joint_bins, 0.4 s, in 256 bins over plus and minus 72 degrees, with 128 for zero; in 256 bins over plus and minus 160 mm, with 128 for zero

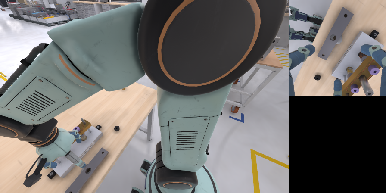R joints -21 -8 121 -4 57 29, 309 117 1026, 1 1 -100, 99 -11 1, 98, tips 0 -57 147, 50 29 147, -50 28 147. Torso joints 216. Base. Head -66 45. Camera 8 135 1467, 29 -65 -70, -92 -40 0

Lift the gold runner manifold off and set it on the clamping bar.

146 151 88 136 159 107 174 128 129 128 128 128 128 128 128 128 128 128 128 128 128 128
